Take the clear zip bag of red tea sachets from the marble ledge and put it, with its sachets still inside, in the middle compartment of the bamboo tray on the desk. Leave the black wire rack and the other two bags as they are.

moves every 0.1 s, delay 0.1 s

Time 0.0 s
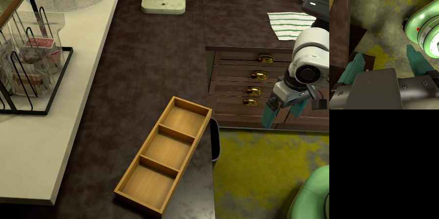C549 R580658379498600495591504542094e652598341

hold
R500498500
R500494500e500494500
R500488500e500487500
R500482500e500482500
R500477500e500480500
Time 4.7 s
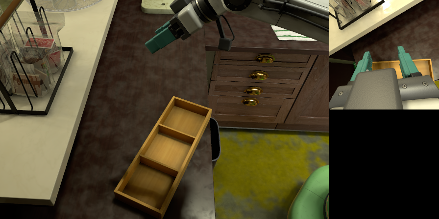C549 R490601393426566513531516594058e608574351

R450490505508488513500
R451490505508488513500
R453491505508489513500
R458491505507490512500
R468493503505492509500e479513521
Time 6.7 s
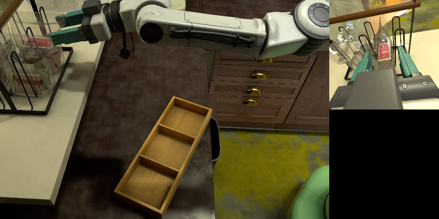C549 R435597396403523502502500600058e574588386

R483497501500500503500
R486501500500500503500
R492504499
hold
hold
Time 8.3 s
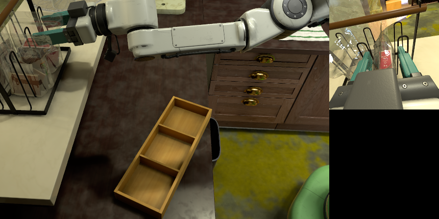C549 R428596396402519502502500600058e568589401

hold
R501500500500500500497
hold
R500500500500500500497
hold
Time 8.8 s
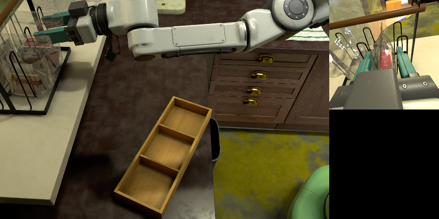C549 R428596396402519502502500600049e568590400

R500500500500500500497
hold
R501499500500500500497
hold
R500499500500500500497
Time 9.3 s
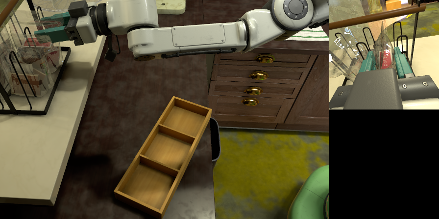C549 R428596396402519502502500600043e568590401

hold
R500500500500500500497
hold
R500500500500500500497
hold
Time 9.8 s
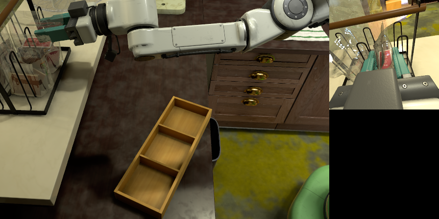C549 R428597396402519502502500600034e568590401

R501499500500500500497
R501499500
R500499500500500500497
hold
R500499500500500500497
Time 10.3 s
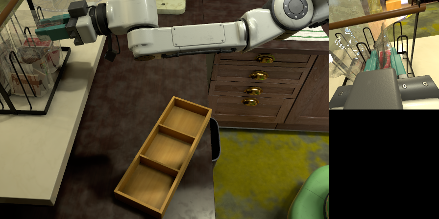C549 R428597397402519502502500600028e568590401

hold
R501500500500500500497
hold
R500500500500500500497
R500499500
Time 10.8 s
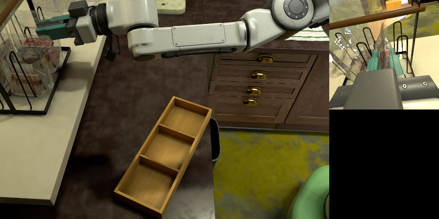C549 R428597396402519502502500600019e568590400

R500499500500500500497
hold
R500500500500500500497
hold
R501500500500500500497
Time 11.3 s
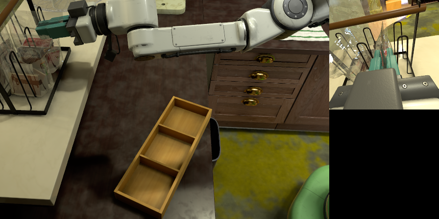C549 R428596396402519502502500600013e568589401

hold
R500499500500500500497
hold
hold
hold
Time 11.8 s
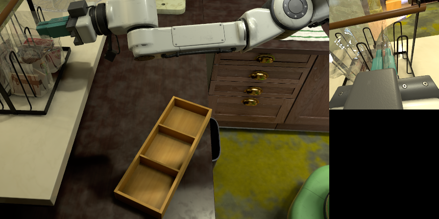C549 R428597396402519502502500600006e568589401

R502494500
R504489500
R507487499
R510491500
R513495500
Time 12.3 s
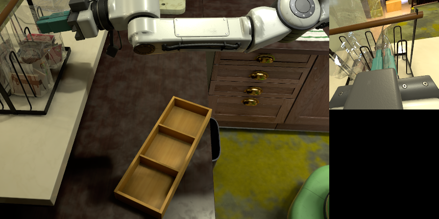C549 R430593396402519502502500600006e569588396

R516498500
R515498500
R513497499
R508498500
hold
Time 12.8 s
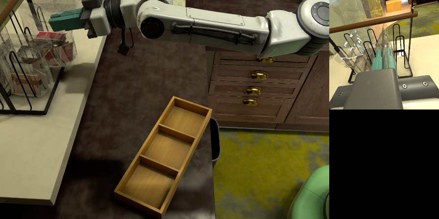C549 R437591396402519502502500600006e576586383

hold
hold
hold
R510498500
R520497499
R527495498
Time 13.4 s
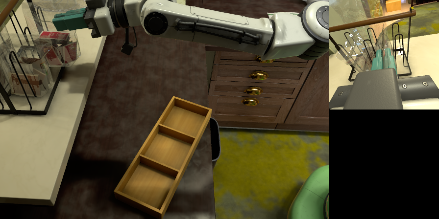C549 R440591396402519502502500600006e577587381

R529495499
R531495499
R532495499
R532496499500501500500
R533496499e524508480
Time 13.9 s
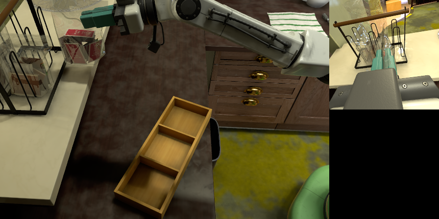C549 R456589395402519502502500600006e589594368

R539497499500503500500
R546498499500505499500
R550501497500506499500
R551505497500507499500e544508475
R548515496500507499500e546510478
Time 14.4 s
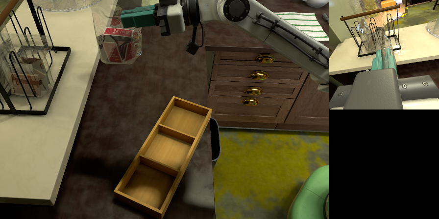C549 R479588394402520509509500600006e606599356

R543526494500508499500
R533538492500508499500
R524545491500509500500
R516548492500508500500e528499491
R512546492500507500500
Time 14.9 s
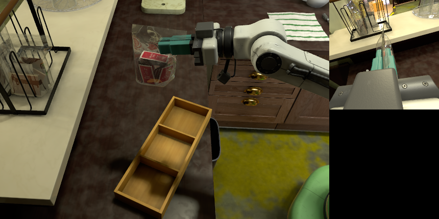C549 R497606390405521522523500597006e628606348

R509540493500505500500e513495495
R506533490500503500500e511528508
R505530493500503500500e512552519
R505531495500504500500e511559527
R507537495500506500500e510562535
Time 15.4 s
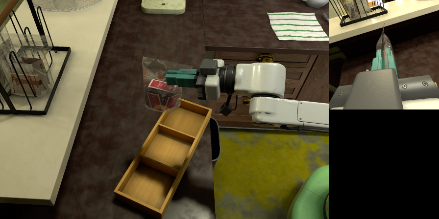C549 R501626386407521530530500595006e636614349

R508544494500507500500e509558538
R508544495e507544534
R506541497e506532528
R504539498e504526525
R503537499e502522523
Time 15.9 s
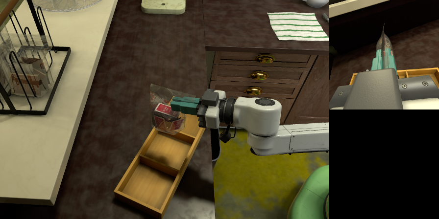C549 R505648383409521536537500593006e640640366

R503529499e501516518
R502520500e501510512
R501510500e500504506
Re500501501
hold
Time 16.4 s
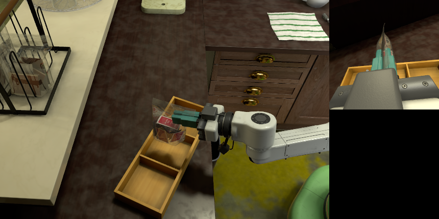C549 R506659383409521536537500593006e641648375

hold
R500508500
R500518500
R500527501
R501530500e496511518
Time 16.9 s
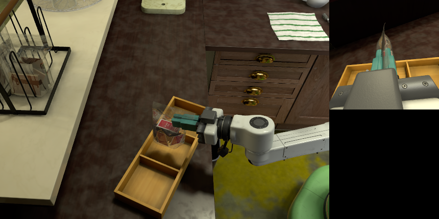C549 R506664383409521536537500593006e640649377

R501529501e496509515
R500523500e496506511
R500518501e496505509
R500513500e497503507
R500511500e497503505
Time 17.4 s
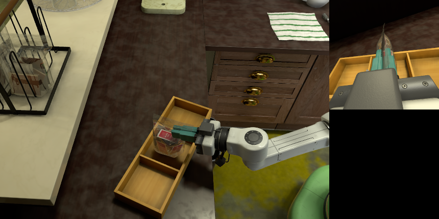C549 R506677383409521536537500593006e638654385

R500510500e497502504
R500506499e499501503
R501502499e500500501
hold
hold
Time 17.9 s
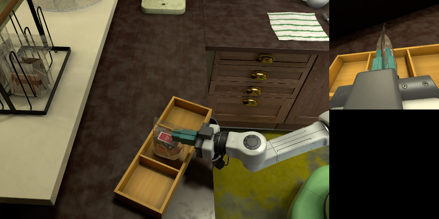C549 R506681383409521536537500593006e637655386

hold
hold
R499500500
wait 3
R500501500
R500502500500500500540
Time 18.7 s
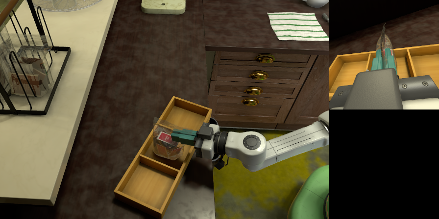C549 R506681383409521536537500593006e637655386

R500501500500500500540
R500500500500500500540
R501500500500500500540
R501500500500500500540
R500500500500500500540
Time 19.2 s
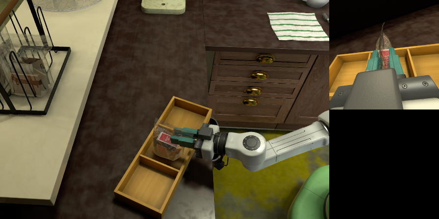C549 R506681383409521536537500593027e637655387

R500500500500500500534
hold
hold
hold
R501499500500500500524
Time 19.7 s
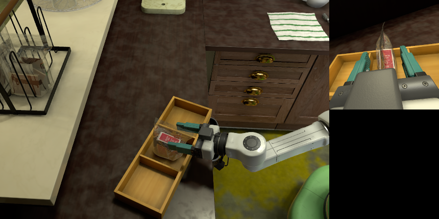C549 R506681383409521536537500593070e637655387

R507498498
R515496494
R523494491
R527493489e525503499
R528490489e526502498
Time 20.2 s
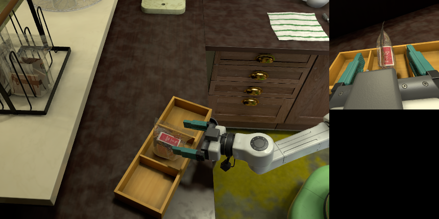C549 R512680381409521536536500593094e642656387

R528486489e526499495
R524479490498499495500e527492484
R521474490497497491500e528481470
R517471492496497489500e525472461
R514472494497497490500e519467460
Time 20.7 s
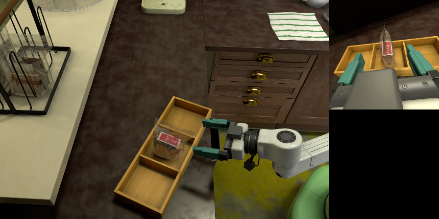C549 R525671375410528533534500594094e657653380

R510478496498497492500e512471467
R507485497498498495500
R503492499499500497500
R501497500
hold
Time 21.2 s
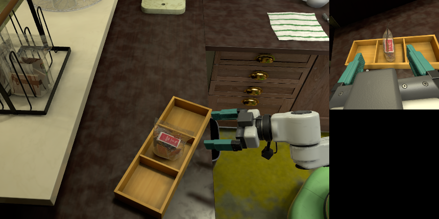C549 R530661373413541527530500595094e663640366

hold
hold
hold
hold
hold
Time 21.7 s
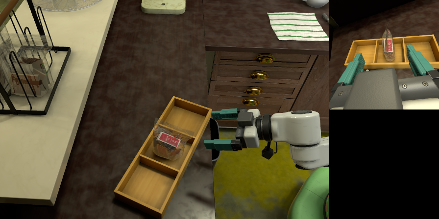C549 R530661373413541528531500595094e663640366

hold
hold
hold
hold
hold
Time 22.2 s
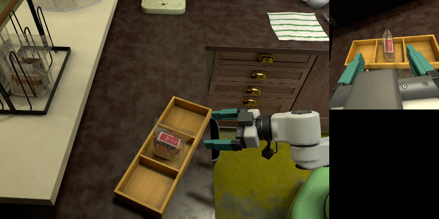C549 R530661373413541528531500595094e663640366

done
